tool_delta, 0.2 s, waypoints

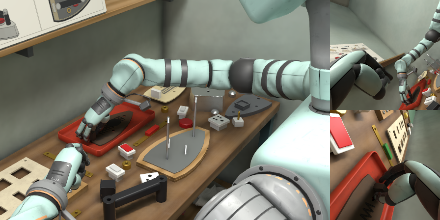R -176 626 982, -26 92 31, -69 5 -72, 23, tips 13 21 104, 20 57 105, 5 57 105. L -134 484 665, 18 53 83, -12 85 -51, 0, tips 18 -37 67, 15 -39 104, 5 -37 62. Base. Camera 650, 1 49 87, 100 -3 0

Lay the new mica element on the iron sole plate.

R494498486500500500501t500500500i500500500m501501500 L500500500t500500500i500499501m500500500
